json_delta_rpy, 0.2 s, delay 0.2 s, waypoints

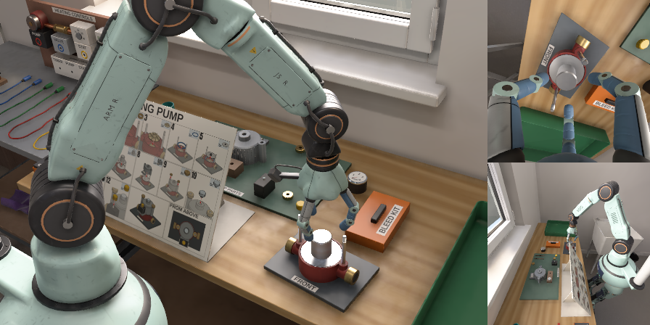R 329 -284 134, 0 0 -100, 100 -8 0, 69, tips 0 -43 146, 37 21 147, -37 21 147. Base. Camera -443 -704 936, 63 50 -59, 57 -82 -7

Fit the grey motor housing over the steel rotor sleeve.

{"arm": {"position": {"x": 28.0, "y": 21.0, "z": 27.9}, "rotation": {"roll": 0.0, "pitch": 0.0, "yaw": 4.7}, "grip": 0.75, "thumb": {"thumb_x": 0.0, "thumb_y": -17.6, "thumb_z": -0.3}, "index": {"index_x": 16.7, "index_y": 9.6, "index_z": -0.5}, "middle": {"middle_x": -16.2, "middle_y": 9.6, "middle_z": -0.5}}, "base": {"forward": 0.3, "left": 0.2, "turn_left": 0.0}}
